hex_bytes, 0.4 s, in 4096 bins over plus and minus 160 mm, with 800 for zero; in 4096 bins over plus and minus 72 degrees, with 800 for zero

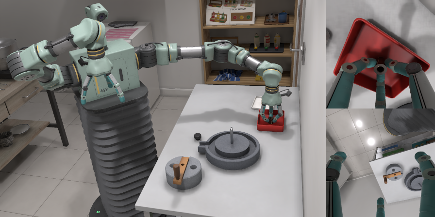R -277 559 1168, 0 100 0, 91 0 42, 142, tips 0 -82 147, 71 41 147, -71 41 147. L 413 926 1477, 0 100 0, 71 0 -71, 19, tips 0 18 147, 16 -9 146, -15 -9 146. Base. Camera 953, -6 48 88, 99 11 0

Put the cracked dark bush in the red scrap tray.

7FD8048018008008000008008008008008008008008008007F97FA7FC800800800D628008B88428CE78085C73F77B85D800800800
